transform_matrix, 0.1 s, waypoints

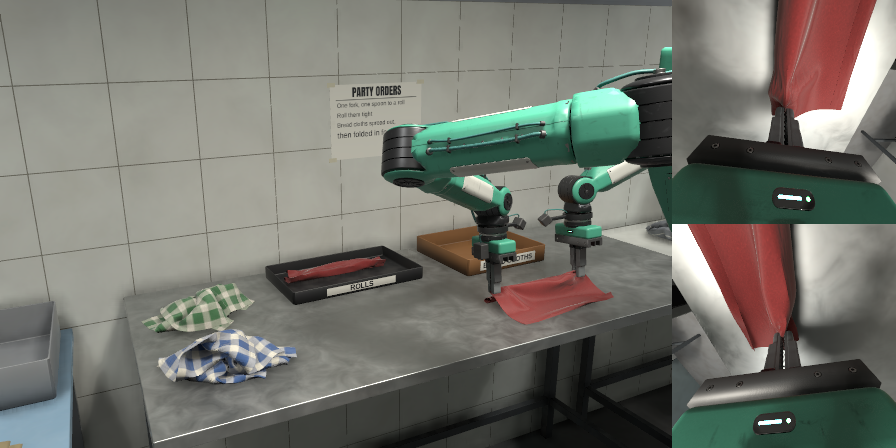R 486 -146 48, -13 1 -99, 98 -11 -13, 4. L 517 108 48, -12 1 -99, -98 13 12, 2. Base. Camera -411 1031 567, 85 -46 -27, -48 -88 -3
right matrix: 0.112 0.985 -0.134 0.486 0.994 -0.112 0.011 -0.146 -0.005 -0.134 -0.991 0.048; gripper: 0.004
left matrix: -0.131 -0.984 -0.120 0.517 -0.991 0.130 0.010 0.108 0.006 0.120 -0.993 0.048; gripper: 0.002
base: 0.000 0.000 0.000

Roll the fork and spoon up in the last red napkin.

right matrix: 0.114 0.985 -0.129 0.485 0.993 -0.114 0.011 -0.147 -0.004 -0.129 -0.992 0.048; gripper: 0.005
left matrix: -0.130 -0.984 -0.120 0.517 -0.991 0.130 0.010 0.109 0.005 0.121 -0.993 0.048; gripper: 0.003
base: 0.000 -0.001 0.000
